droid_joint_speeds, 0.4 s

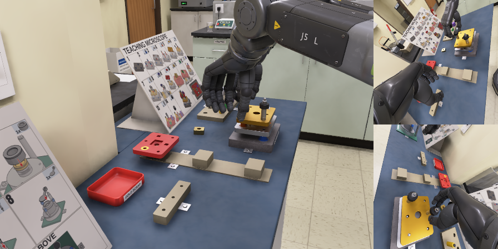R joints 110 32 -101 108 87 -49 25, 459 0 131, 0 0 -100, 57 82 0, 31, tips 15 24 124, 24 70 126, 6 70 126, -10 40 66, -21 39 60. L joints 139 77 -119 114 111 -64 -11, 419 299 202, 0 0 -100, -71 71 0, 36, tips 15 -21 124, 21 -72 125, 4 -72 125, -12 -73 122, -27 -75 109. Torso joints 254. Base. Camera 265 906 439, 36 -85 -40, -92 -38 -2

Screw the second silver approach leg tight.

[-0.58, -0.16, 0.69, -0.69, 0.98, -0.72, -2.41, 0.67, 0.000, 0.000, 0.000, 0.000, 0.000, 0.000, 0.000, 0.000, 0.000, 0.000, 0.000, 0.000, 0.000, 0.000, 0.000, -0.01, 0.00, 0.00, 0.00, 0.00, 0.01, 0.00, 0.63, 0.000, 0.000, 0.000, 0.000, 0.000, 0.000, 0.000, 0.000, 0.000, 0.000, 0.000, 0.000, 0.000, 0.000, 0.000, 0.003, 0.000, 0.000, 0.000]
